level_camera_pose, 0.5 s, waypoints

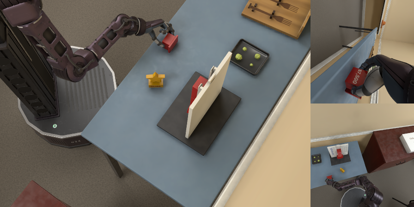R 6 1330 803, 67 60 -44, 55 -1 83, 44, tips 13 7 104, 20 63 106, 5 63 106, -8 33 55, -18 33 50. Base. Camera 1360, -3 93 37, 100 3 0
R502832451567560456555499583044t500500500i500500500m500500500r500500500l500500500 B500500500

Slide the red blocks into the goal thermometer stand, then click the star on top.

R502826451567560456555499583026t501529495i499486497m499486495r500500495l501500495
